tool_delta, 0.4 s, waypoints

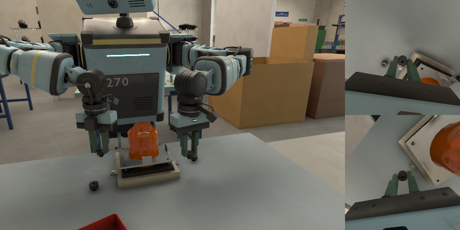R -229 323 651, 0 100 0, 98 0 -19, 24. L 47 326 635, -1 100 0, -88 -1 -48, 25. Base. Camera 404, 0 31 95, 100 1 0

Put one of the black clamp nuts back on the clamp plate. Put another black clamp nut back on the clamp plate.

R537524483500500401476 L490534483500500414476 B500500500
